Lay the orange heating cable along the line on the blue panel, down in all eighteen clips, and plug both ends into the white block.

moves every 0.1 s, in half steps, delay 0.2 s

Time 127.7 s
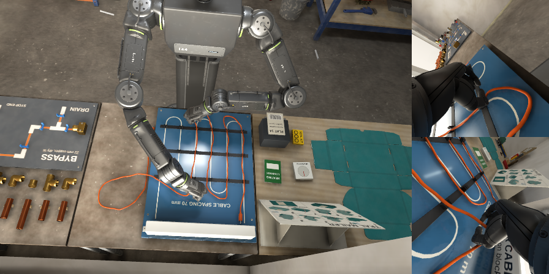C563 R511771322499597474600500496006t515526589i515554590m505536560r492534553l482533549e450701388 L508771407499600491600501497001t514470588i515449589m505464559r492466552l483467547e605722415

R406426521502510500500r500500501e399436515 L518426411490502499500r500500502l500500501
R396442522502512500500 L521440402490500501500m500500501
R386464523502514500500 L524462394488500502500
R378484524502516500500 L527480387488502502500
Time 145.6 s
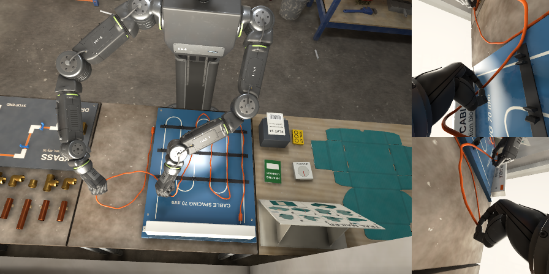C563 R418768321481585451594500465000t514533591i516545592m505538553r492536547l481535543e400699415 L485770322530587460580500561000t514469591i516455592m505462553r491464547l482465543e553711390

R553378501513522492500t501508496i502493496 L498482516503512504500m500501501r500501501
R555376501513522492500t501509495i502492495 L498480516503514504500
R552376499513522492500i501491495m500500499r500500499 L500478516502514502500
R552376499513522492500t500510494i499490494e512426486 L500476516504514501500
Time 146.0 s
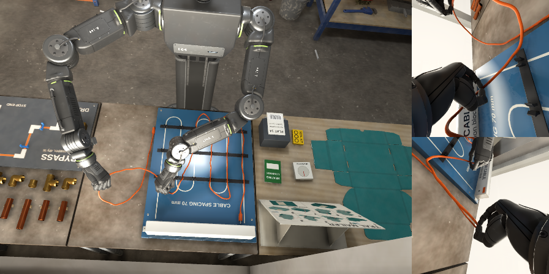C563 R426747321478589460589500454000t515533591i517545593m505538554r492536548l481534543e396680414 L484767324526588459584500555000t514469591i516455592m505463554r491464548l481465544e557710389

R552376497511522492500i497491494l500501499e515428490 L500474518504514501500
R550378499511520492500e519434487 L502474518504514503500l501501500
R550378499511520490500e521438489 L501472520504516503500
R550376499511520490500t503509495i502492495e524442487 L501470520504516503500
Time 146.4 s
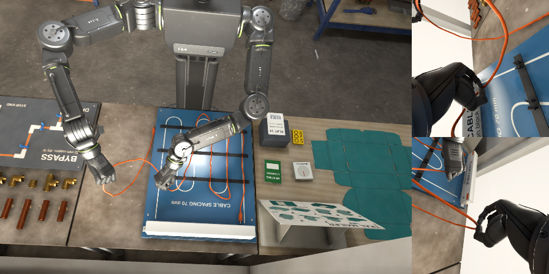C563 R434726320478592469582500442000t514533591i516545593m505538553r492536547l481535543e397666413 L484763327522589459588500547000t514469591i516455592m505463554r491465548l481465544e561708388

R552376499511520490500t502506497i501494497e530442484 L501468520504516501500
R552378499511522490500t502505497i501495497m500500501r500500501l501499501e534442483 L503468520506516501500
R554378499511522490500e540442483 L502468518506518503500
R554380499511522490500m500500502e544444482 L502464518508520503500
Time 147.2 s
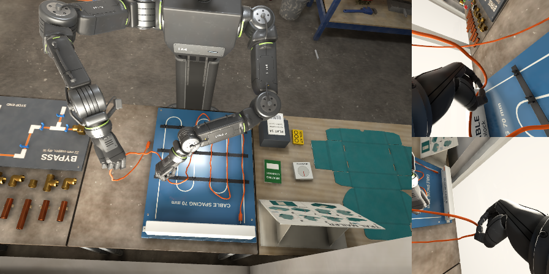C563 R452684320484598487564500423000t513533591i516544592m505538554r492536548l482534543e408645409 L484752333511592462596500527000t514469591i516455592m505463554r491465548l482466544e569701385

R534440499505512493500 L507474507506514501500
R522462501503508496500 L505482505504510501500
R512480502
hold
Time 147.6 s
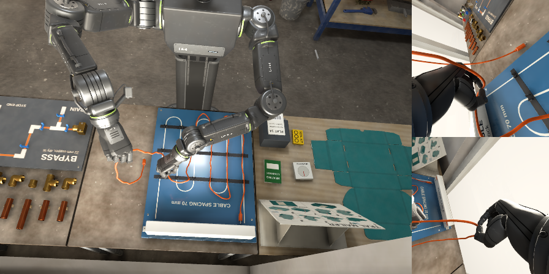C563 R459671320488599492556500417000t513533591i516544592m505538554r492536548l482534544e414638407 L485746334506594465599500516000t514469591i516455592m505463554r491465548l482466544e572697384

hold
hold
hold
hold
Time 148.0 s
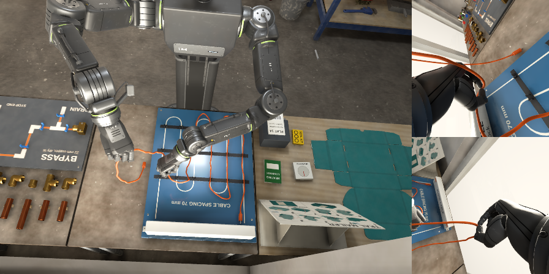C563 R460669320488599492556500417000t513533591i516544592m505538554r492536548l482534544e416637406 L485746334505594466599500515000t514469591i516455592m505463554r491465548l482466544e572696384

L503500504
hold
hold
L502500502
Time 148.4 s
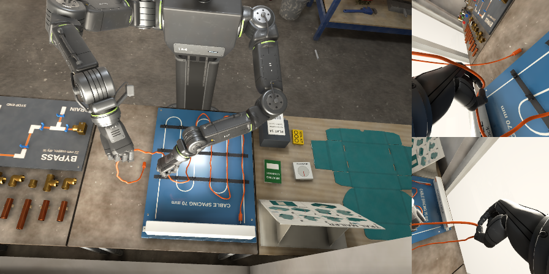C563 R460669320488599492556500417000t513533591i516544592m505538554r492536548l482534544e416637406 L485746334505594466599500515000t514469591i516455592m505463554r491465548l482466544e572696384

hold
hold
hold
R512486517489498493500 L506490511500502500500
R525476535480496485500 L511480519500504500500
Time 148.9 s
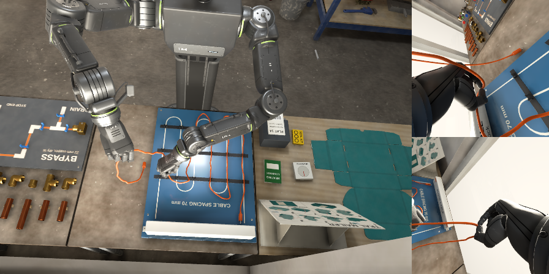C563 R460670320488599492556500417000t513533591i516544592m505538554r492536548l482534544e416637406 L485746334505594466599500515000t514469591i516455592m505463554r491465548l482466544e572696384

R541464563468492474500e441500556 L516470528500508500500
R550464586466490468500e432504568 L519466534500510500500
R554474606476490473500t502506497i501494497e440502566 L516474528500510500500
R552490618493492481500t502507496i501493496m500500499r500500499l501500499e455500556 L513486519500510500500
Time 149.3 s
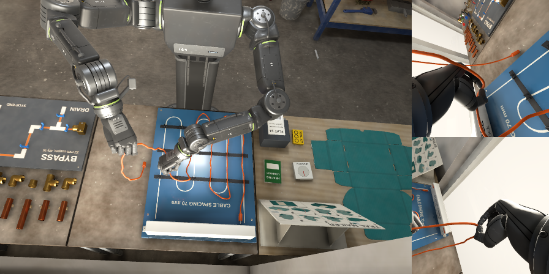C563 R464666324496598482557487419000t513533591i516544592m505538554r492536548l482534544e410637411 L486744337504594466599500512000t514469591i516455592m505463554r491465548l482466544e575695384

R547514623516494496500t502508496e475494540 L511504507500508500500
R538534622533494508500t502509495i502492495e491488525 L510516501500508500500
R534550621542494515500t502510494i502491494m500500499l500501499e500488512 L508526497500506500500
R528562617544494512500e499494508 L506530497500506500500
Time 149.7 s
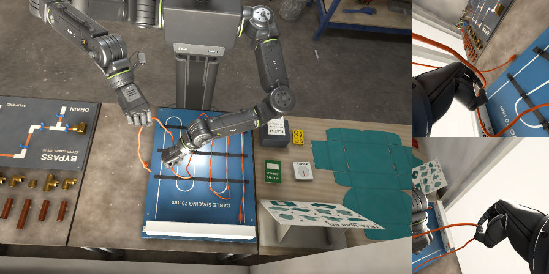C563 R473664343509596474558474423000t513533591i516544592m505538554r492536548l482534544e401637423 L488741340502594465600500506000t514469591i516455592m505463554r491465548l482466544e579694384

R523572614539494503500e487510510 L502534498500506500500
R518584607535494491500e474530514 L502538498
R515598595532494480500e463552513 L499540494498506500500
R511610583531492472500r500501499e459568511 L499540492496506501500
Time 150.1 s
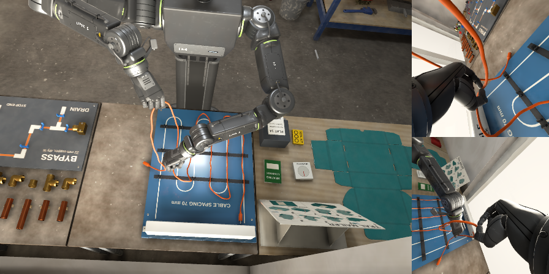C563 R478674363504600497562496421000t513533591i516544592m505538553r492536547l482535543e400636426 L489746339501594466600500503000t514469591i516455592m505463554r491465548l482466544e578696385

R510618573530492468500e457578512 L499540490496506501500
R509620569530492468500e463584509 L498540488496504501500
R507622566526494470500e471576510 L501540490496504501500
R506624562521494475500e473580510 L501538492496502501500
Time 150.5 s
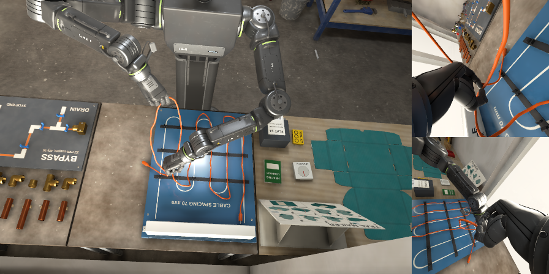C563 R480692379518597515565500424000t513533591i516544592m505538553r492536547l482535543e393646428 L489753338500593464600500499000t514469591i516455592m505463554r491465548l482466544e577700386

R504626558516496482500e479580507 L501534494494502501500
R501628556511496489500e486586504 L501532496494500501500
R499628553507496493500e488574504 L501532496494500499500
R499628551505496495500e494572501 L502530498494500499500e490510503
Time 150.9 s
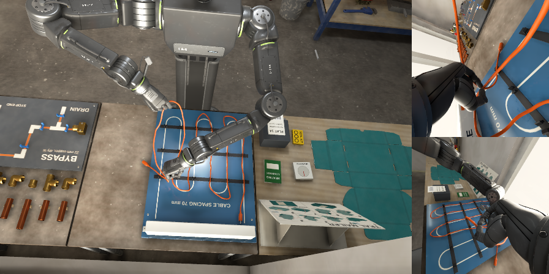C563 R482714390532590529568500426000t513533591i516544592m505538553r492537547l482535543e388660430 L488760336499593462600500497000t514469591i516455592m505463554r491465548l482466544e574703386

R498626549505496495500e500564498 L502528498494500501500e490512503
R496624547e504566497 L502526500494500501500
R496614545500498500500e506560497 L502520498
R493604541496498503500e506554499 L504514497
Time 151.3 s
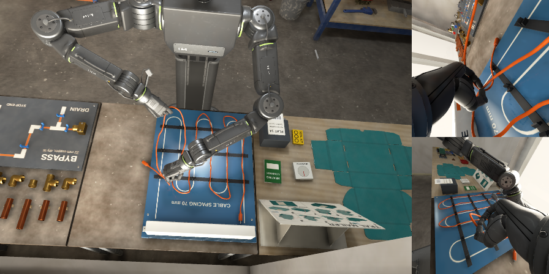C563 R481737399535587534569500428000t513533591i516544592m505538553r492537547l482535543e386673431 L488766335499591459600500497000t515469591i516455592m505463554r491465548l482466544e573705387

R491596538491496507500 L508510499
R489590536486496514500 L512510500
R486586534481496521500 L516508500
R484580530477498523500 L518506500
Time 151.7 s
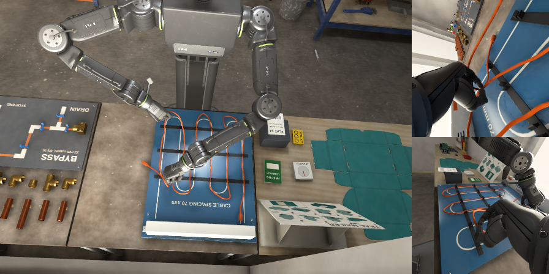C563 R480756406534588534570500429000t513533591i516544592m505538553r492537547l482535543e387683431 L488769334499591458600500497000t515469591i516455592m505463554r491465548l482466544e572707388

R485566526479498521500 L516504502
R487550520482498517500 L514502502
R494528513487498512500t502509495i501492495
R497512506t502506497i501494497
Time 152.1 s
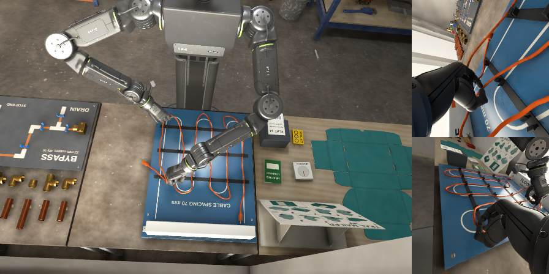C563 R477771411523595523572500430000t513533591i516544592m505538553r492537547l482535543e387693435 L491771333499590457600500497000t515469591i516455592m505463554r491465548l482466544e574708388

Rt501505497i500495497r500499501
Rm500500501l500499501
hold
Rm500500502r500500501
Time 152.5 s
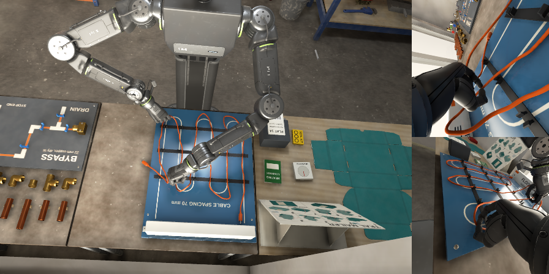C563 R475775412518597518572500431000t514533591i517544593m505538553r492536547l482535543e387696437 L492771333499590457600500497000t515469591i516455592m505463554r491465548l482466544e574708389

R502500502
Rl501500501
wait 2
Rt501504497i500497497m500499501r500499501
Rt501498499i499503499m500499503l500500501
Rt500491500i498510499m500499506r500498504l500499505
Rt500489500i498512500m500500506r500499506
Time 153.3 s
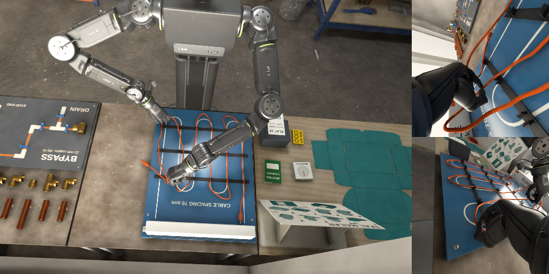C563 R475775412518597518572500431000t514533591i516544592m505538555r492536549l482534544e388696437 L492771333499590457600500497000t515469591i516455592m505463554r491465548l482466544e574708389

Ri499510500
Rt500495500l500499502
Rm500500501
hold
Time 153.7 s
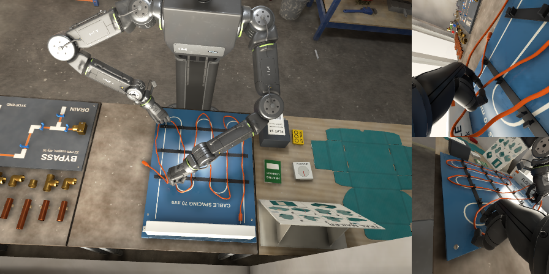C563 R475775412518597518572500431010t514523591i514555591m505537561r492534554l482533549e388696437 L492771333499590457600500497000t515469591i516455592m505463554r491465548l482466544e574708389

R502486502
R502466502
R506450501498492502500
R514446500495478505500
R524454497489462508500
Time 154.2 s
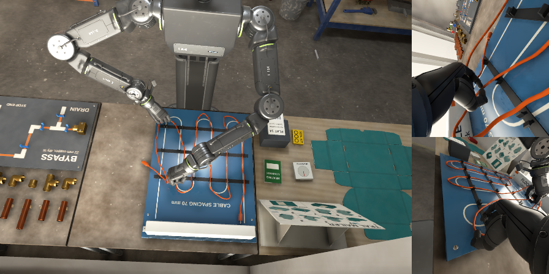C563 R475773412518597518572500431013t514521591i514557591m505537562r492534555l482533550e387695437 L492771333499591457600500497000t515469591i516455592m505463554r491465548l482466544e574708389

R532468496485450510500
R536480495481444511500e528480426
R538486495481442511500e534480421
R536490495479440509500e538478422
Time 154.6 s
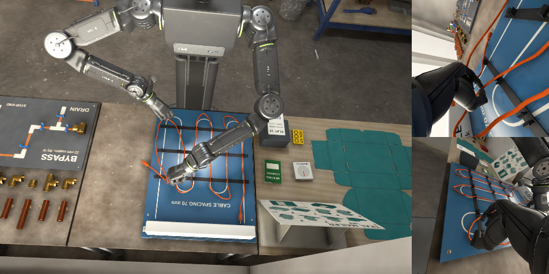C563 R478765411510598516584500446013t514521591i514557591m505537562r492534555l482533550e388691432 L492771333499590457600500497000t515469591i516455592m505463554r491465548l482466544e574708389

R536496495479440507500e541480426
R534500498478440503500e545476427
R536502497480442501500e547478431
R534504496480444501500e543484442
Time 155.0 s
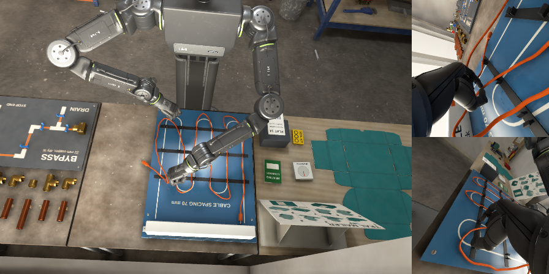C563 R484763410501600505598500479013t514521591i514557591m505537562r492534555l482533550e394687419 L492771333499590457600500497000t515469591i516455592m505463554r491465548l482466544e574707389

R532506496480446499500e544490450
R526508497482454498500e535494461
R522508499486464498500e530498470
R514506500492476499500e520500481
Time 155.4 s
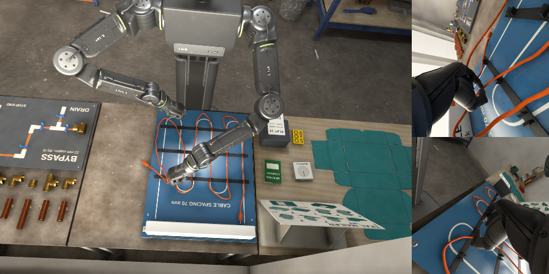C563 R489764408501600493599500514013t514521591i514557591m505537562r492534555l482533550e402685408 L492771333499590457600500497000t515469591i516455592m505463554r491465548l482466544e574707389

R508502503496486499500e513498488
L500498502
hold
hold
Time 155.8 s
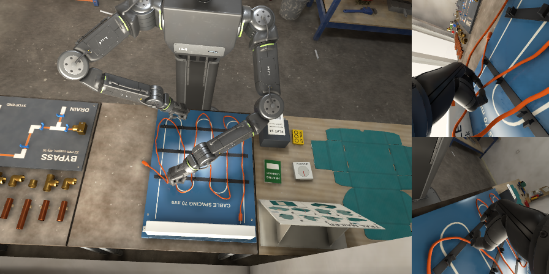C563 R492765407504599487595500531013t514521591i514557591m505537562r492534555l482533550e405684404 L492771333499590457600500497000t515469591i516455592m505463554r491465548l482466544e574707389

R502500502
R500498500500492500500e505490493
R494494499500480500500e510474487
R487492496498464500500e514468484
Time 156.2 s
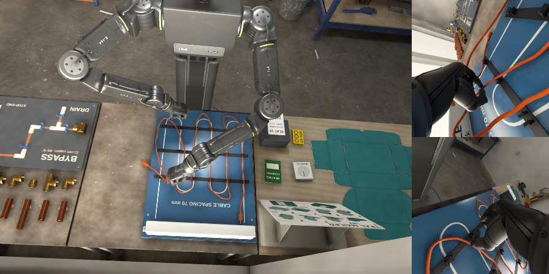C563 R492765408504599487595500532013t514521591i514557591m505537562r492534555l482533550e405684404 L492771333499590457600500497000t515469591i516455592m505463554r491465548l482466544e574708389

R483498494496450501500e511482489
R481506494498440498500e500510500
R481514494497436496500e503532504
R485528496499446496500e510538499
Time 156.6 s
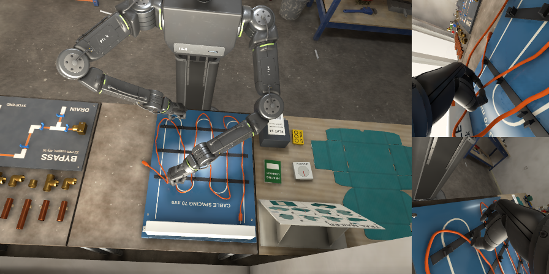C563 R490765406507599487585501552013t514521591i514557591m505537562r492534555l482533550e407680402 L492771333499591457600500497000t515469591i516455592m505463554r491465548l482466544e574707389

R492546497500466498500
R496556501
R500550502498494500500
R500540502
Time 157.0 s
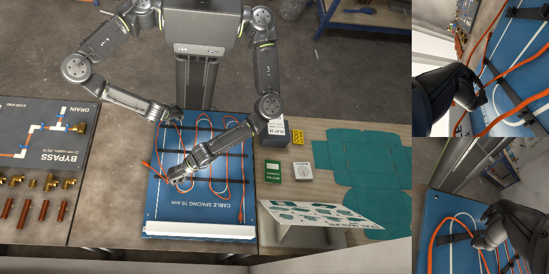C563 R488771405512599490567499575013t514521591i514557591m505537562r492534555l482533550e408686402 L492771333499590457600500497000t515469591i516455592m505463554r491465548l482466544e574707389

R500534502
R500526502
hold
hold
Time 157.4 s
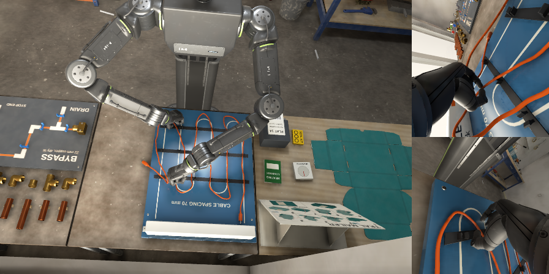C563 R487778405513599489565500576013t514521591i514557591m505537562r492534555l482533550e410691402 L492771333499590457600500497000t515469591i516455592m505463554r491465548l482466544e574707389

hold
Rt501502501i500498500
Rt501504501i501495500
Ri500495500
Ri500495500
Ri500495500
